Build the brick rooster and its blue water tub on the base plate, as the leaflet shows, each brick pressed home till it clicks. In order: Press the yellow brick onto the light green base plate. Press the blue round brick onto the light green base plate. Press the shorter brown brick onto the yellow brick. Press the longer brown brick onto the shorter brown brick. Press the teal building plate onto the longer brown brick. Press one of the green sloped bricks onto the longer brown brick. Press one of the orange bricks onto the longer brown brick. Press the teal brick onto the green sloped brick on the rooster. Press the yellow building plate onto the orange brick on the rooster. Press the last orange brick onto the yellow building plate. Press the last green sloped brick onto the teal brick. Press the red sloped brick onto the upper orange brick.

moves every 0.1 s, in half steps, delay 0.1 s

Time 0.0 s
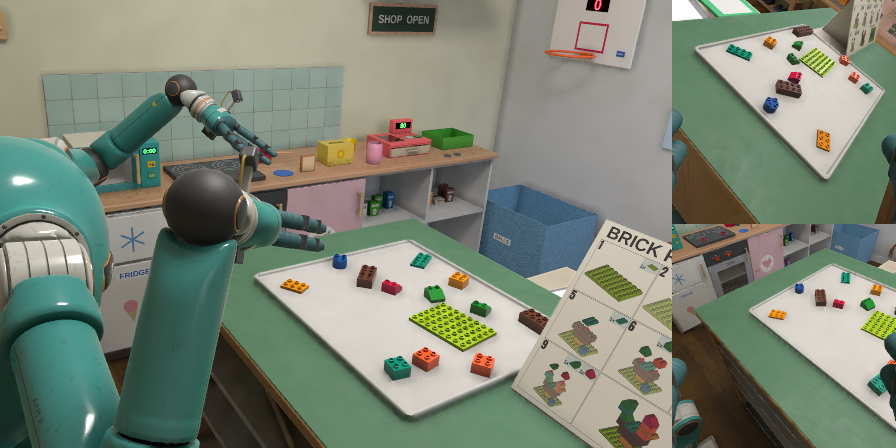C522 R479576433514546588599498486126t500425646i512574647m488574647e455616350 L461592579578546457470466411126t500575645i512426647m488426647e359614603

hold
R500496500 L500496500
R498484500e510492510 L500484500e496480501
R498470500500500498500e516482515 L498468500e492462501
R500458500e516470515 L498456500500500498500e492452501
R498448500e516458511 L498446500e496446501
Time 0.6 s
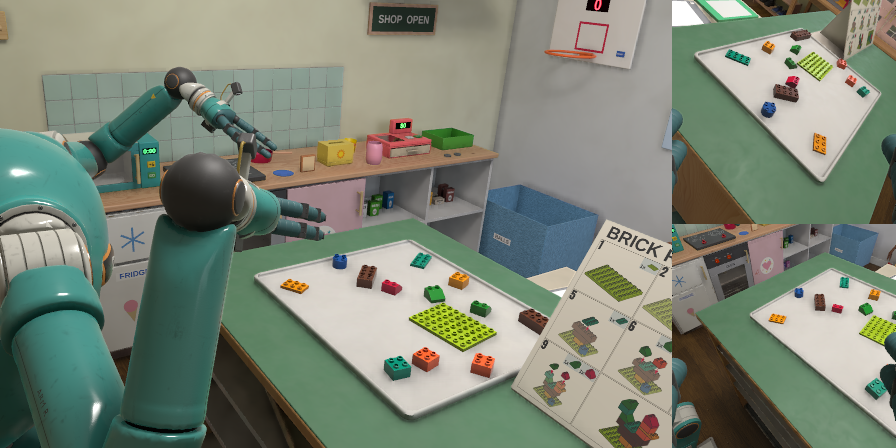C522 R479571433514546588599497486126t500425646i512574647m488574647e457613352 L460587579578546457470466411126t500575645i512426647m488426647e358610604

R498446500e513454508 L500446500e498444502
R500454500e505460507 L500452500e496450499
R500456500500500498500e503462507 L500454500e494450497
R498456500e501462506 L498454500500500498500e494450497
R498458500e499462506 L498458500e494454497
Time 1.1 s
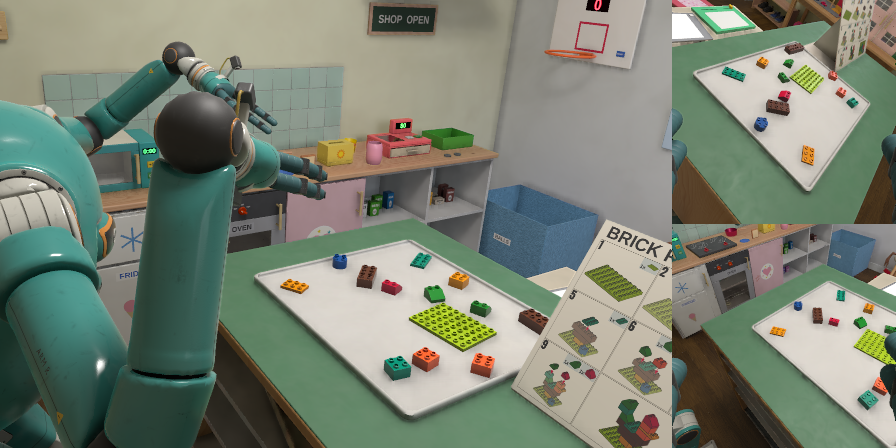C522 R479557432514545588599496486126t500425646i512574647m488574647e460602354 L460573579578545457470467411126t500575645i512426647m488426647e357596604

R500458498e497462506 L500460500e495454495
R500456500e497460506 L500456500e495448495
R500458500e495460505 L500456500e493446495
R500460500e493462507 L500462500e491448494
R502470500e489468506 L502474500e491454492
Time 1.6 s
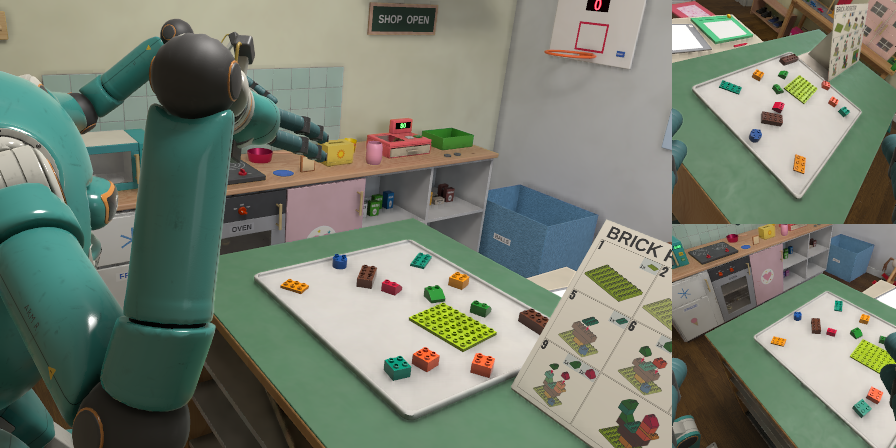C522 R479545432514545588599496486126t500425646i512574647m488574647e460590356 L460561579579544457469467411126t500575645i512426647m488426647e355582602

R504482503500500502500e482478507 L502486502500500502500e490460490
R506498503499500504500e487492506 L504502503499500504500e493478493
L504508501
hold
L498492500
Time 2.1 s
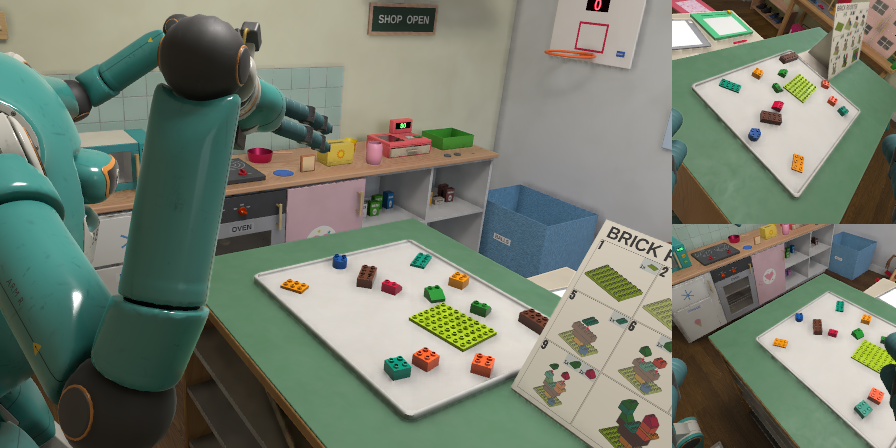C522 R480543433513546588599498486126t500425646i512574647m488574647e457586357 L461560579577546456470466411126t500575645i512426647m488426647e353574600

hold
hold
B501499495
B504498486
B507497474
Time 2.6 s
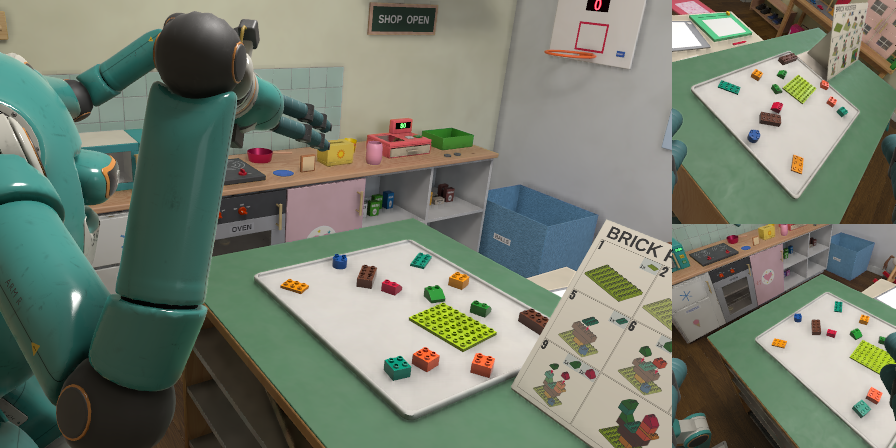C522 R479542432515546588599498485126t500425646i512574647m488574647e457586357 L462559578577546456469466411126t500575645i512426647m488426647e354574600

B511495462
R502500500 B514493451
B516491443
B517490435
R500500498 B518489429
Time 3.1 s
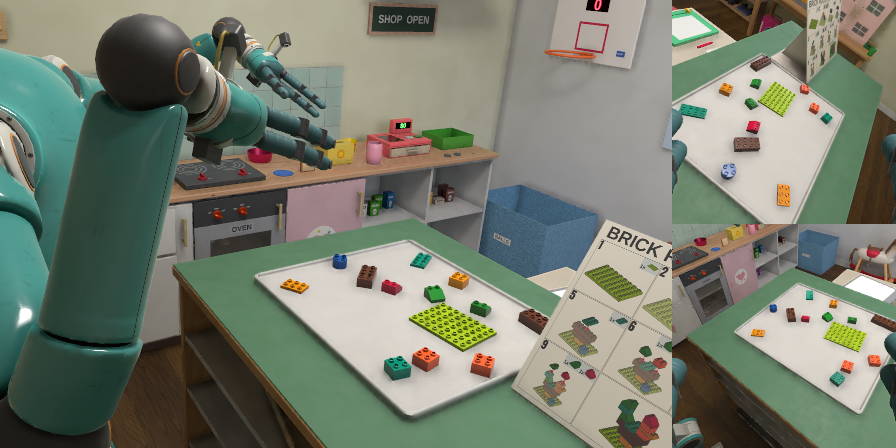C522 R480543413529546584595498468126t500425646i512574647m488574647e446586345 L488559561569546443454466418126t500575645i512426647m488426647e382574601

B520489425
B521488423
B521488423
B520488424
B519489427
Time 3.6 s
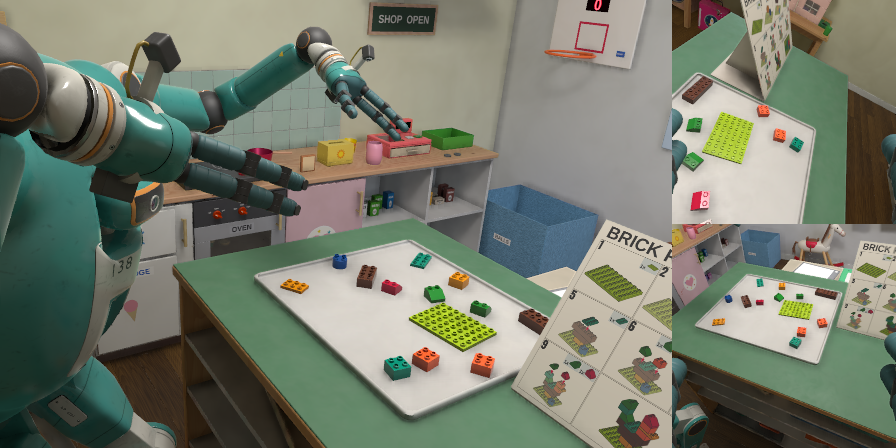C522 R474543382552546572582498443126t500425646i512574647m488574647e423586327 L524559522550546426433466434126t500575645i512426647m488426647e432574591

B518490433
B516492441
B513493449
B511494459
B508496470
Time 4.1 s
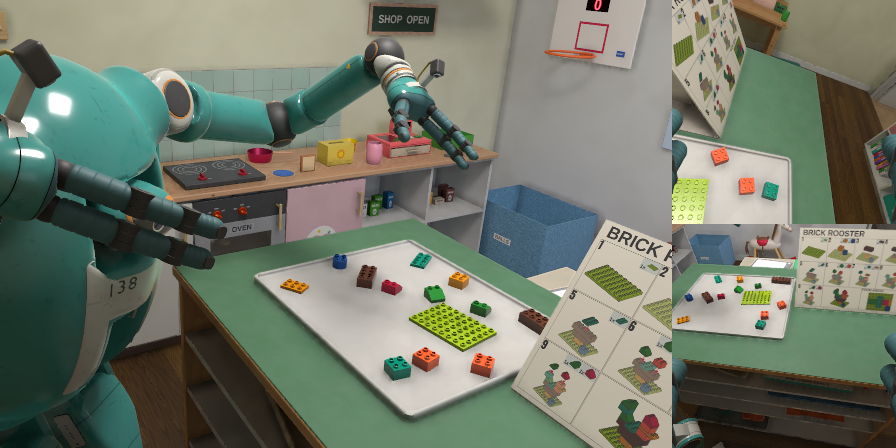C522 R463543360567546559567498425126t500425646i512574647m488574647e399586317 L543559484532546417420466451126t500575645i512426647m488426647e472574571

B505497482
hold
hold
B500500500
E509503
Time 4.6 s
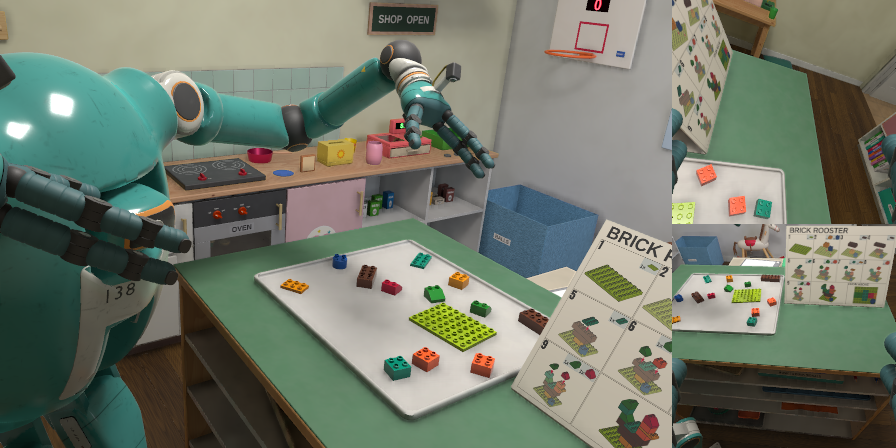C522 R460543356570546555563498423126t500425646i512574647m488574647e393586315 L545559476528546416418466454126t500575645i512426647m488426647e481574565

E531511
E563522
E597534
E623544
E638549
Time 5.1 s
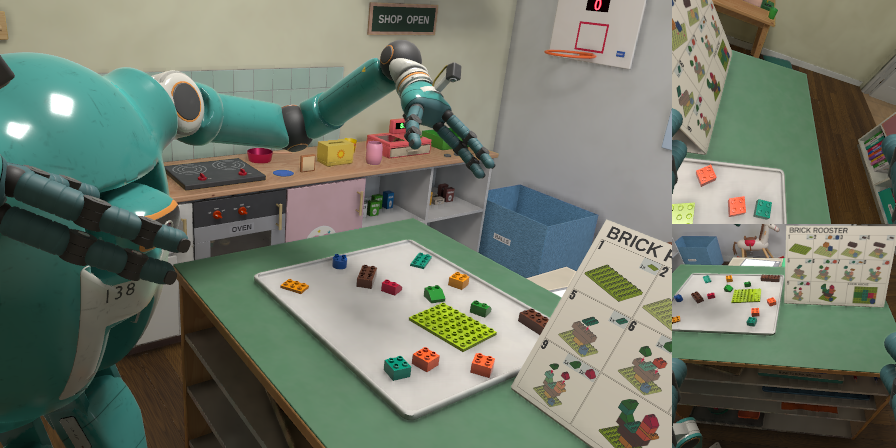C522 R460543356570546555563498422126t500425646i512574647m488574647e393586315 L546559476528546416418466455126t500575645i512426647m488426647e481574565

E639549
E627545
L500500500 E603536
E568524
hold
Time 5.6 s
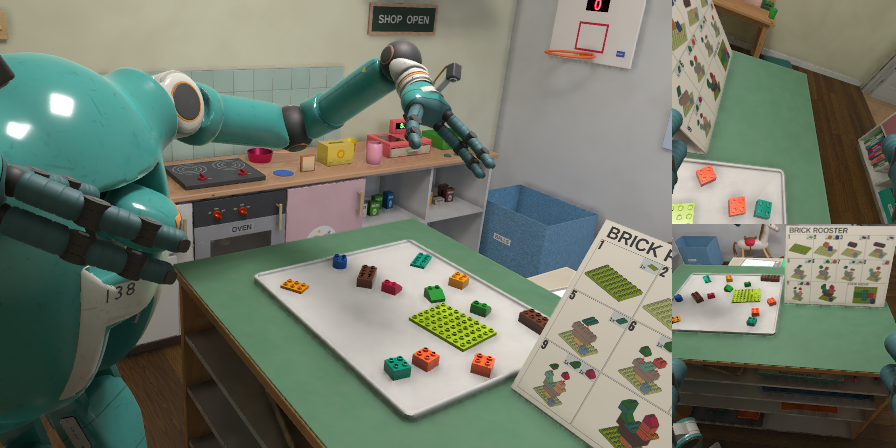C522 R460543356570546555563498422126t500425646i512574647m488574647e393586315 L546559476528546416417466455126t500575645i512426647m488426647e481574564

hold
hold
hold
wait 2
L501502503t500499500i500501500m500501500
L505508512504498500500t500491500i500509500m500509500
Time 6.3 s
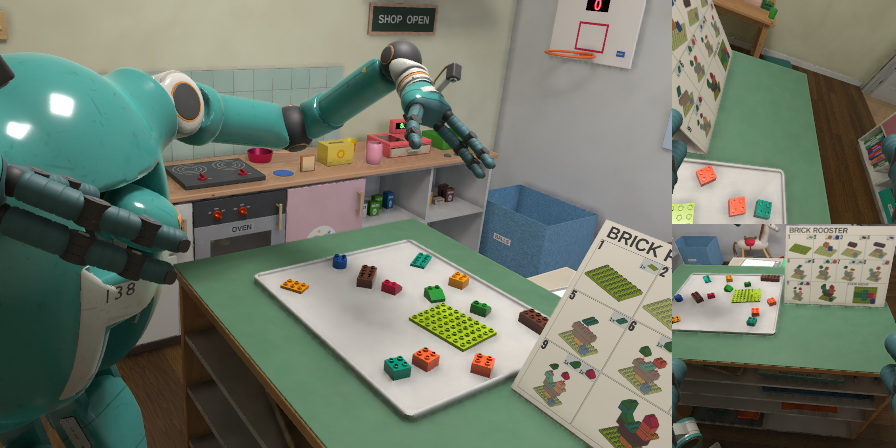C522 R460543356570546555563498422126t500425646i512574647m488574647e393586315 L546559476528546416417466455126t500575645i512426647m488426647e481574564

L510516523508496502500t500488500i500512500m500512500
L518528539516494504500t500489500i500511500m500511500
L524540550524492506500t500492500i500511500m500511500
L529552562530490507500t500493500i500511500m500511500
L532560568534488508500t500494500i500511500m500511500
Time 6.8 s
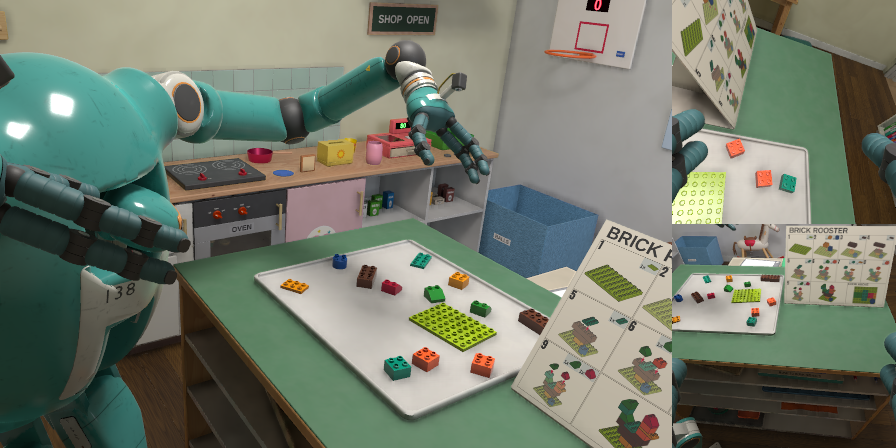C522 R460543356570546555563498422126t500425646i512574647m488574647e393586315 L550567486530558425421471446101t500561646i512442647m488442647e479571567

L532564568536488509500t500494500i500511500m500511500
L532566568536488509500t500494500i500511500m500511500
L531570566535488511500t500493500i500511500m500511500
L531572563534490513500t500492500i500504500m500504500
L531572561534490513500t500491500i500504500m500504500
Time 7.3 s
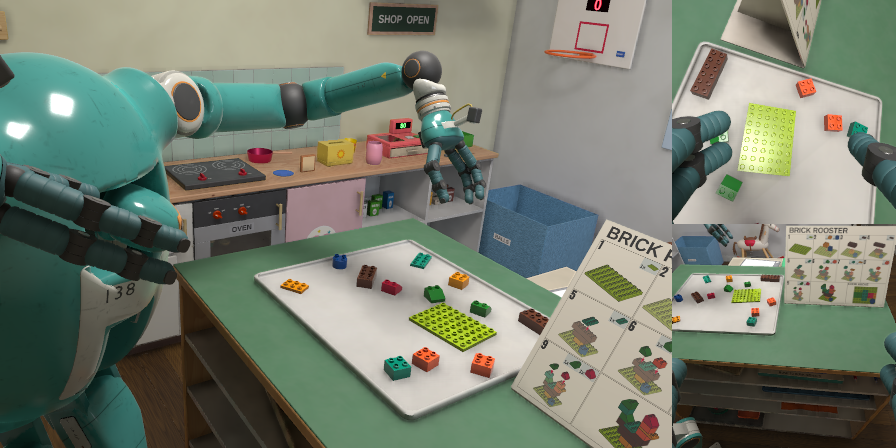C522 R460543356570546555563498422126t500425646i512574647m488574647e393586315 L559586505530582450430484431075t500551646i512458647m488458647e479563569

L531574561535490516500t500491500
L531576559534492517500t500500499i500504500m500504500
L529578558532494517500t500490498i500512498m500512498
L529580558532494517500t500498500i500502500m500502500
L528580555531494518500t500487499i500506499m500506499
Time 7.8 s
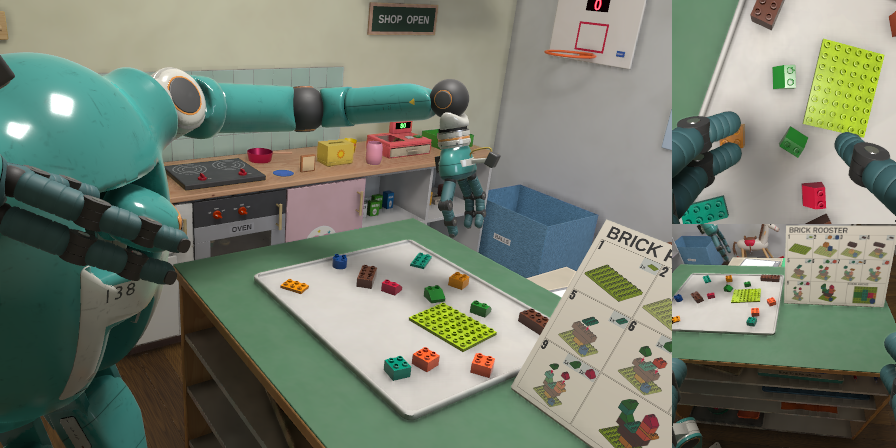C522 R460543356570546555563498422126t500425646i512574647m488574647e393586315 L566607522518596480437496423057t500540645i512466646m488466646e486564563

L528578550528494519500t500501501i500494501m500494501
L524574544525496517500t500502500
L518564534518496514500
L511552522512498508500
L505536512
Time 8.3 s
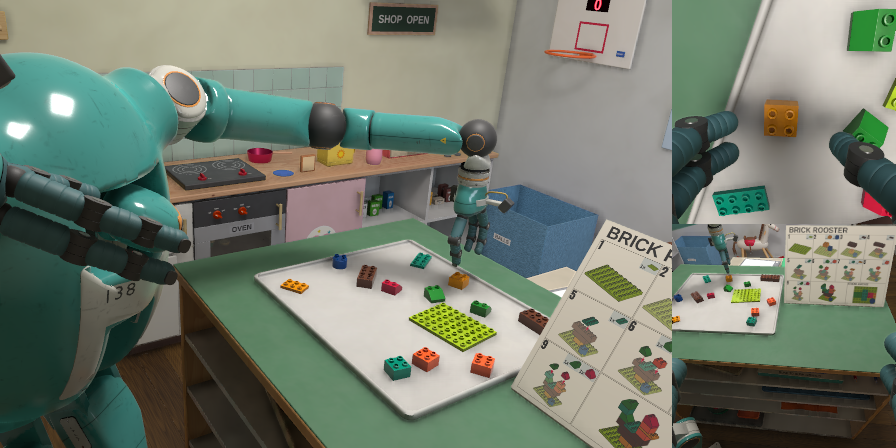C522 R460543356570546555563498422126t500425646i512574647m488574647e393586315 L572626534503600501440502420061t500539645i512462647m488462647e496569550

L503524506502500501500
L501510503
hold
hold
hold
L496516498t500495500i500505500m500505500
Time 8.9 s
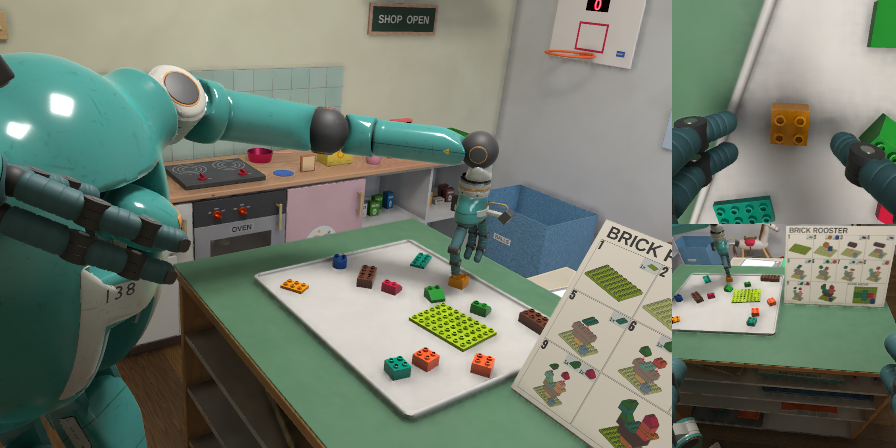C522 R460543356570546555563498422126t500425646i512574647m488574647e393586315 L572631536502600503440503420061t500540645i512461647m488461647e498571548

L492530498
L492536498t500495500
L496532500501500498500t500495500i500505499m500505499
L498524499t500495500i500505499m500505499
L500514500t500495500i500505500m500505500
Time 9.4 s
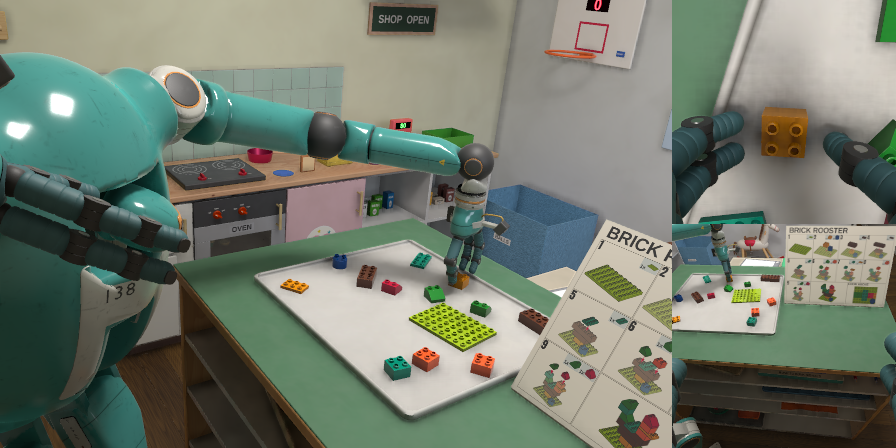C522 R460543356570546555563498422126t500425646i512574647m488574647e393586315 L571638535502600503440504420051t500534645i512466647m488466647e496574548

Lt500495500i500505500m500505500
Lt500495500i500504500m500504500
Lt500495500i500505500m500505500
Lt500495500i500505500m500505500
Lt500495500i500505500m500505500
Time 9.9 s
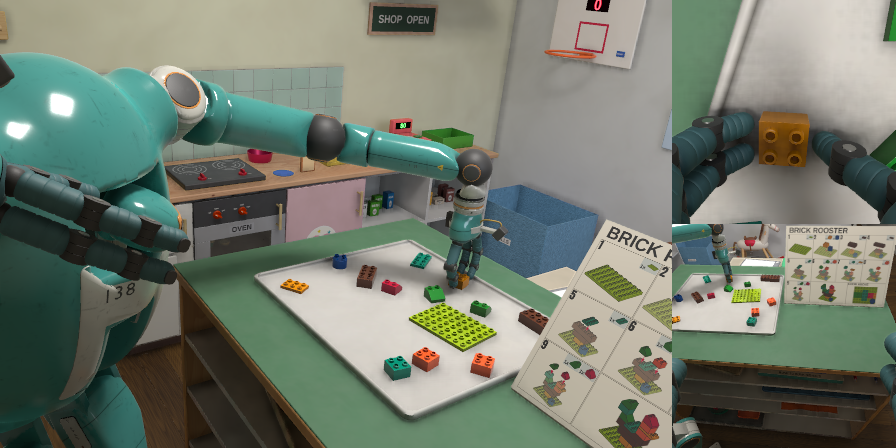C522 R460543356570546555563498422126t500425646i512574647m488574647e393586315 L571639535503600503440504420036t500527645i512473646m488473646e496574548

Lt500495500i500505500m500505500
Lt500498500i500505500m500505500
Lt500495498i500504499m500504499
L499498497t500483494i500512496m500512496
L498488495t500473488i500519493m500519493
L497476489500502500500t500471486i500521492m500521492
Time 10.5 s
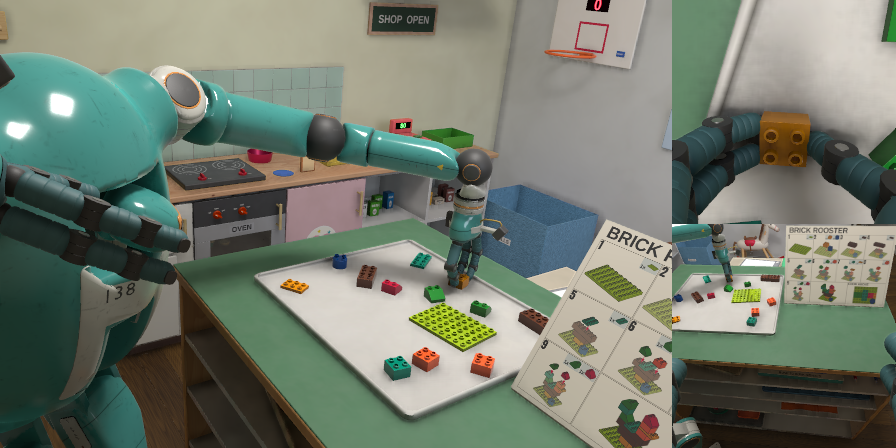C522 R460543356570546555563498422126t500425646i512574647m488574647e393586315 L571639535503600503440504420026t500522645i512478646m488478646e496574548

L492468471500506500500t500471486i500523491m500523491e498496504
L485468450500508500500
L479472426500510500500
L476476411499514502500
L473486403497516501500
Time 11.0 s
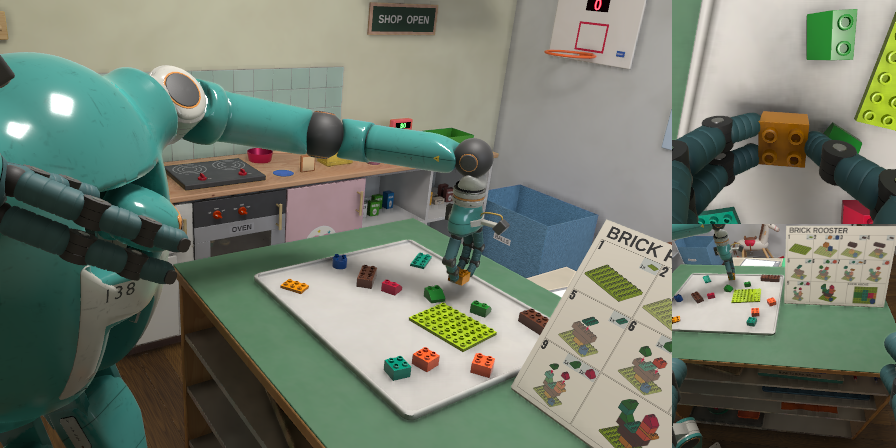C522 R460543356570546555563498422126t500425646i512574647m488574647e393586315 L567631522503600503435505425025t500521645i512478646m488478646e496573549

L472494402498516499500
L474504410498514499500
L480510422499512502500
L484514440499508502500
L488516453498506499500e507520479
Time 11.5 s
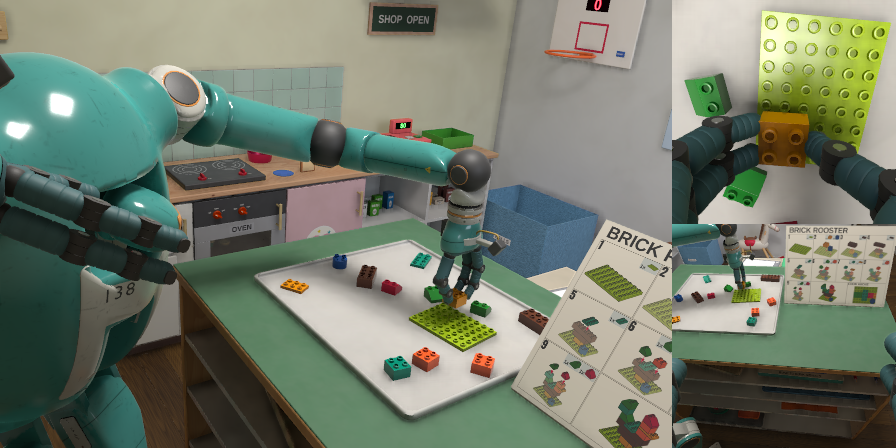C522 R460543356570546555563498422126t500425646i512574647m488574647e393586315 L561631498503600502425504434025t500521645i512478646m488478646e499576543

L492516471e501518485
L495512484499502502500e500510491
hold
hold
hold
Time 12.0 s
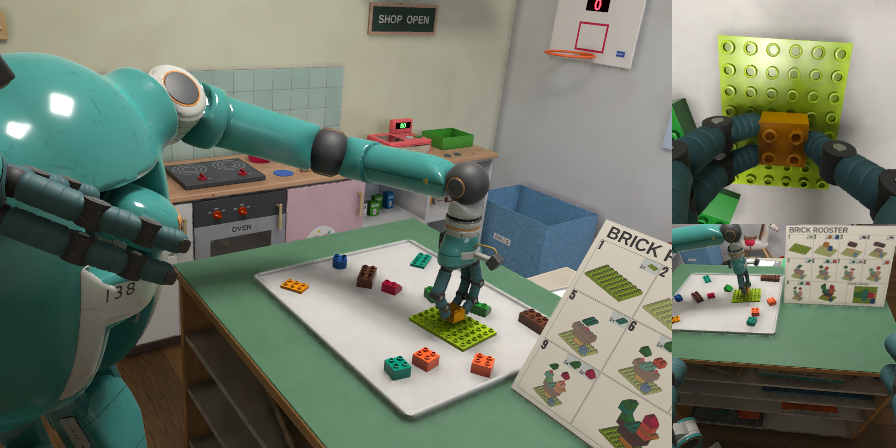C522 R460543356570546555563498422126t500425646i512574647m488574647e393586315 L559634493503600501424503436025t500521645i512478646m488478646e500579540

L500500500
hold
L502508501503500499500
L506514501
L504512500
hold
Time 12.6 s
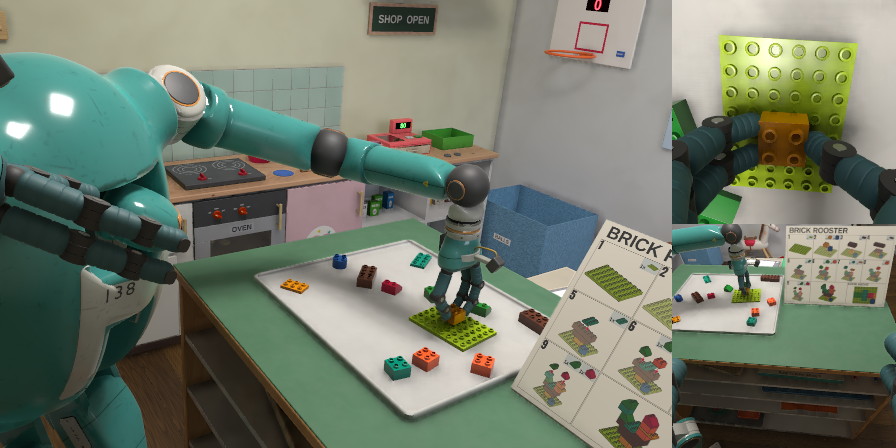C522 R460543356570546555563498422126t500425646i512574647m488574647e393586315 L560636493503600502424504436025t500521645i512478646m488478646e500579539

L500504500
L500504500
L500506500
L500506500
L498508499
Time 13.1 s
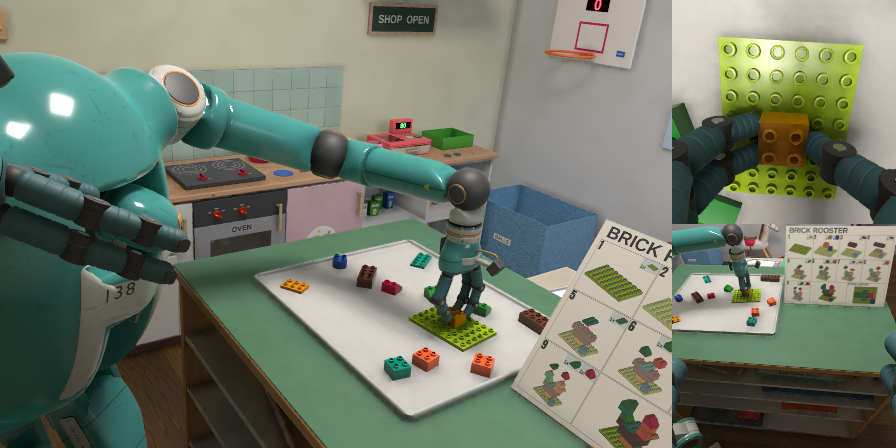C522 R460543356570546555563498422126t500425646i512574647m488574647e393586315 L560637493504600502424504436025t500521645i512478646m488478646e500580539

L497512501
hold
hold
L499516502
L499520502
